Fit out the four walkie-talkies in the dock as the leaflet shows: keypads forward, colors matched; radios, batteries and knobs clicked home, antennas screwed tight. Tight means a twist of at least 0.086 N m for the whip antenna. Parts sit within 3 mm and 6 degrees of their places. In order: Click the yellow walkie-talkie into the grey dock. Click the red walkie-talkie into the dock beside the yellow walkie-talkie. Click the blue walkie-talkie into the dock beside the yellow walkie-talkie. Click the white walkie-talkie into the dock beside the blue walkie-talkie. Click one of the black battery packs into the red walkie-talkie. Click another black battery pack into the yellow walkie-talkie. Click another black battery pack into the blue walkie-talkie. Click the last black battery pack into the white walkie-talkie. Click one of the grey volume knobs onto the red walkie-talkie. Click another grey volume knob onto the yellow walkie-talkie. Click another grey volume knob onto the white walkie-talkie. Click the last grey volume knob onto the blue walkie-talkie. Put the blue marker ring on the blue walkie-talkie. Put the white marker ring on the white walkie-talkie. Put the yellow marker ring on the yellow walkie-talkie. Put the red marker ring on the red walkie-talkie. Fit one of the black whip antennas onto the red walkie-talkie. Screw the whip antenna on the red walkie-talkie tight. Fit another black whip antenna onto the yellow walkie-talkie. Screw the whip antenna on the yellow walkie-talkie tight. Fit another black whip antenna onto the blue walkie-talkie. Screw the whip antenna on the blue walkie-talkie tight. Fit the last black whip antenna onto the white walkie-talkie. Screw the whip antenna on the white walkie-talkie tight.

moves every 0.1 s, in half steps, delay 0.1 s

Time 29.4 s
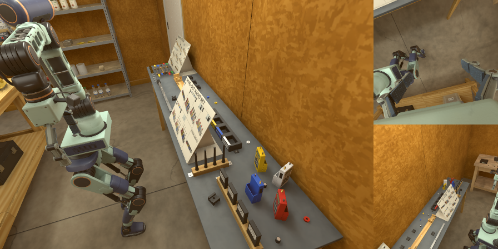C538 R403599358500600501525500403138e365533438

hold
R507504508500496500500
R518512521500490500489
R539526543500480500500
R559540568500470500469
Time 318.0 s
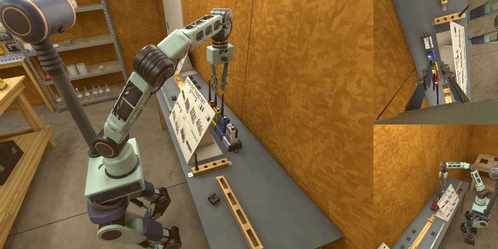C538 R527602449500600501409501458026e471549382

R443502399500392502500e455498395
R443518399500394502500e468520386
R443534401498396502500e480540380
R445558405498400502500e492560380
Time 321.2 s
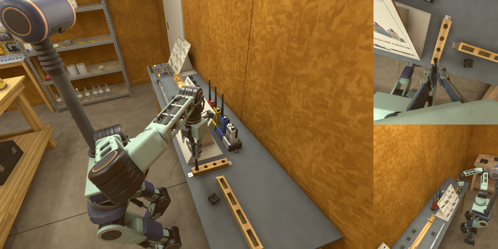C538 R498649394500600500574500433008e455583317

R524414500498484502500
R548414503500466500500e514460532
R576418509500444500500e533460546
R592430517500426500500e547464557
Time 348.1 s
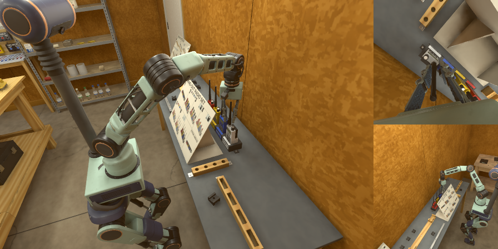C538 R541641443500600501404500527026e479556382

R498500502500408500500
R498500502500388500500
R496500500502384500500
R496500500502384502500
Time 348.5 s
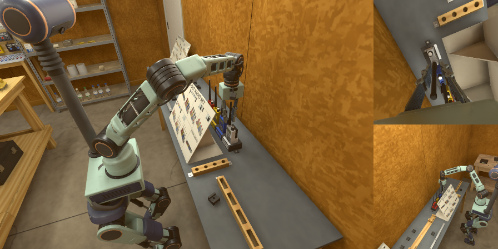C538 R541641443500600500404500472026e482559379

R496500500500384502500
R498500500500384500500
R496500498502386500500
R498500496500384500500
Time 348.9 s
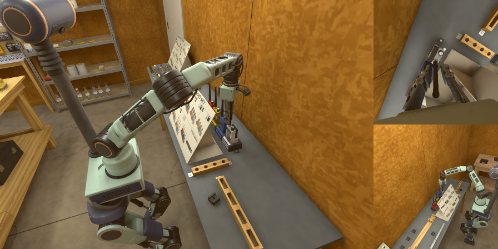C538 R540641443500600500460500408026e486565374

R498500496500386500500
R498500500500384502500
R500500496500384502500
R502502498500382500500
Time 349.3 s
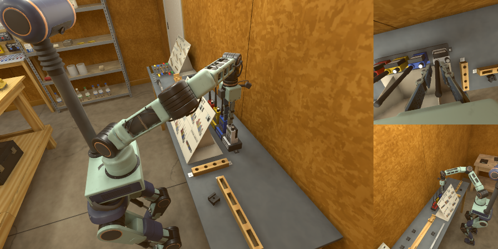C538 R539641442500600500543500410026e490571370

R502502498502382500500
R500500498500384500500
R502500500500382500500e518536492
R502500502500384500500
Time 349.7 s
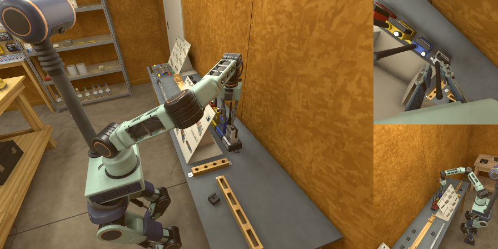C538 R540641441500600499597500476027e493577367

R502500502500384502500
R502500500500382500500e506510500
R504502500502386500500
R504500500500384500500e500498500
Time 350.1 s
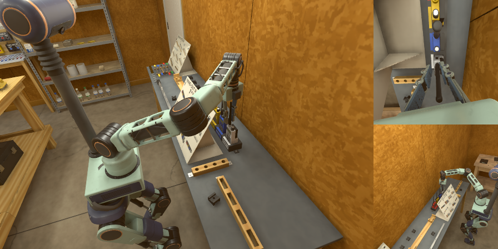C538 R540641441500600500581500558026e495582366

R504500502500384500500
R502500504500384500500e500498504
R502502504500382500500e498496504
R500500504500384500500
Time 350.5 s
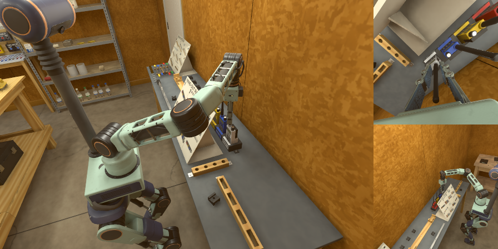C538 R541641441500600500508500600026e496583366

R500498504502392500474
R502500502500432500500
R502500500500476500500
R500500500
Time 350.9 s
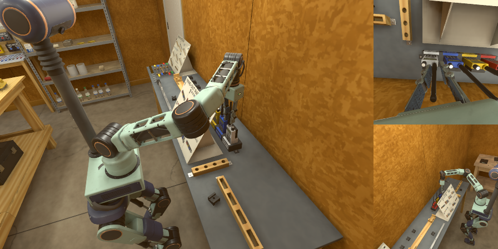C538 R541641442500600500439500579026e497585367

hold
hold
hold
hold
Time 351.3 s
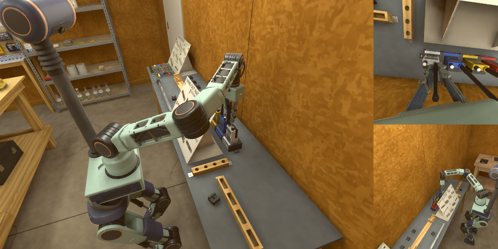C538 R542641441500600500439500579014e497585367

R496498504500508500500
R496498502500548500500
R496498502500590500500
R496498500500612500500
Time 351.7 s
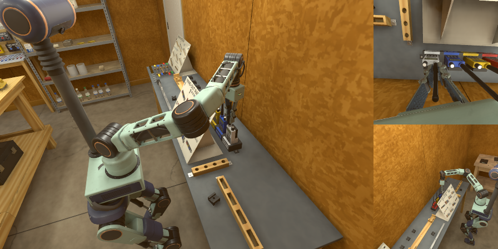C538 R542641441501600500451500587013e496584367

R494498500500616500500e488474502
R492500498500618500500
R492500498500618500500
R490500498500618502500
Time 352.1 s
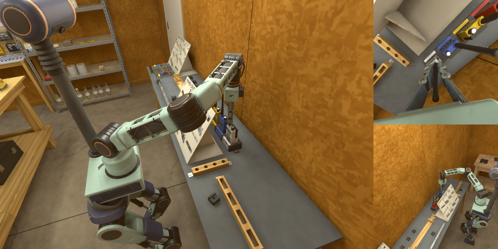C538 R542641441501600500533499595013e494578367

R488500498500618502500
R488500500498618502500
R486500500498616504500
R486500500498616502500
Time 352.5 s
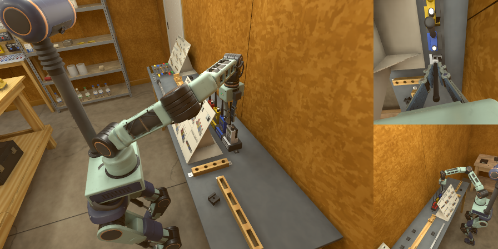C538 R542641441502600500593498536013e490571369

R486500500500616502500
R486500502500616504500
R486500504500616504500
R486500504498616504500
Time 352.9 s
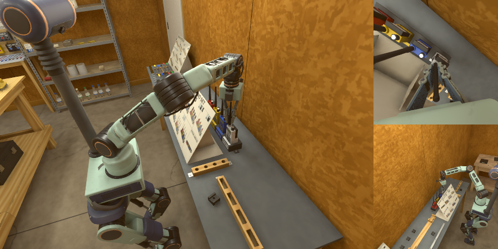C538 R541641441501600500588499452013e485564373

R486500506500618504500
R486500506500618502500
R488500506500618502500
R488500506500616504500e490488518
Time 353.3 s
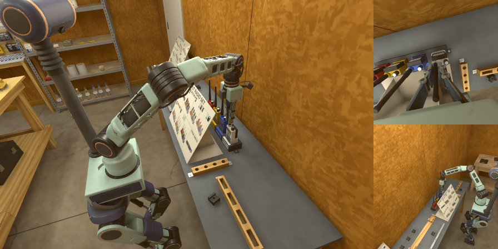C538 R541641441501600500520500402013e482558378

R490500508500618502500e496496512
R492500508500616502500e500500506
R492500508500618502500e504504500
R494500506500618502500e504504500
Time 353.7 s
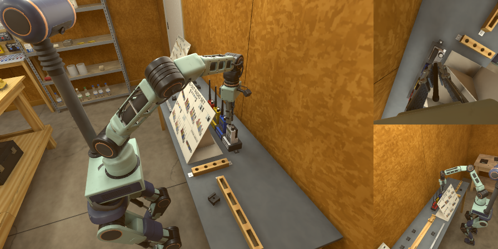C538 R541641442501600500439500421013e480557380

R496500504502618502500e500500502
R498500502502620500500e500498500
R498500498500610500500
R496500498500572502500
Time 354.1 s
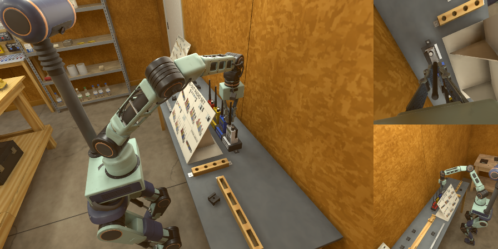C538 R541641443501600501400501494014e480557380

R494500496498528502500
hold
hold
R494500498498502502513
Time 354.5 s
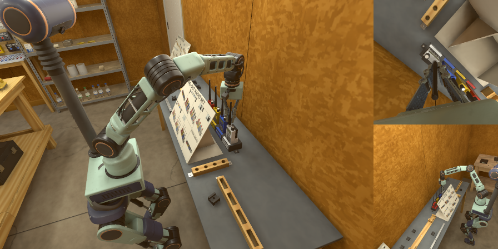C538 R542641443501600501403501525013e479556381

hold
hold
hold
R500498500
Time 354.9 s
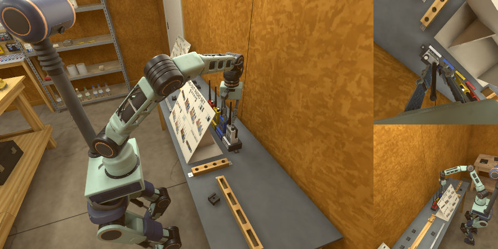C538 R541641442500600500403500526026e480556382

R500482500
R500462500
R500436500
R502414500
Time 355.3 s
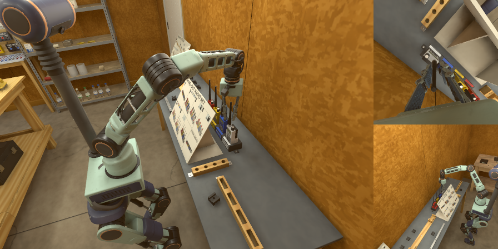C538 R541635442500600500403500526026e479555382

R502400500
R500398500500500500504
R490402496
R478408490500500502526
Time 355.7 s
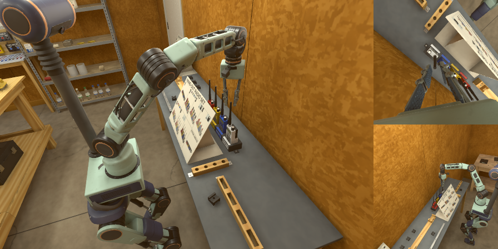C538 R541614442500600501403500526030e475552384

R462426483
R450448479500500500524
R448470479
R458484481
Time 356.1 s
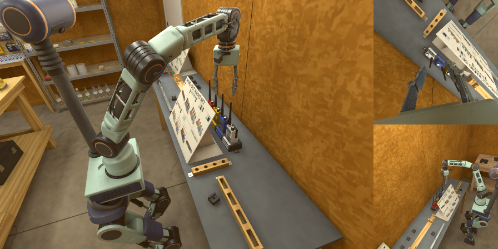C538 R532600439501600501403500526060e467546382

R476494488
hold
hold
hold
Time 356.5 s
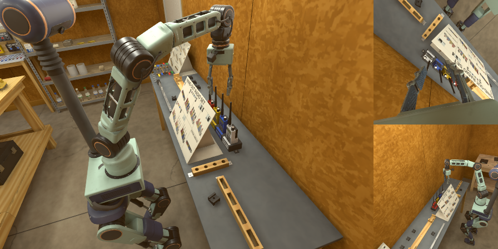C538 R527598437500600501403500526060e461542380

hold
hold
hold
hold
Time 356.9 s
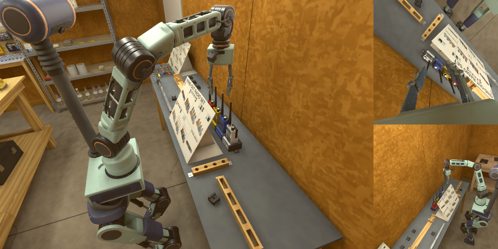C538 R527599437500600501403500526060e461542380

hold
hold
hold
hold
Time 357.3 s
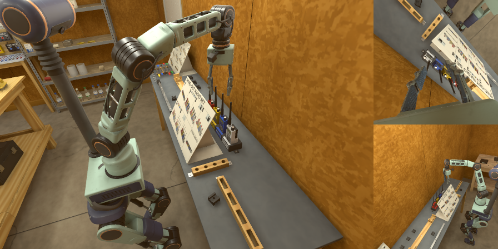C538 R527599437500600501403500526060e461542380

done
